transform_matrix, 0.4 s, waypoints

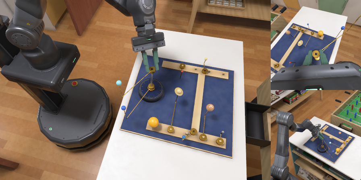R 597 -26 182, 32 -55 -77, -86 -50 0, 25. Camera 682 -452 758, -18 48 -86, 96 28 -4
matrix: 0.387 -0.865 0.320 0.597 -0.666 -0.502 -0.551 -0.026 0.637 0.000 -0.771 0.182; gripper: 0.025

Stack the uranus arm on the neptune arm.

matrix: 0.387 -0.865 0.320 0.598 -0.666 -0.502 -0.551 -0.025 0.638 0.000 -0.770 0.135; gripper: 0.000
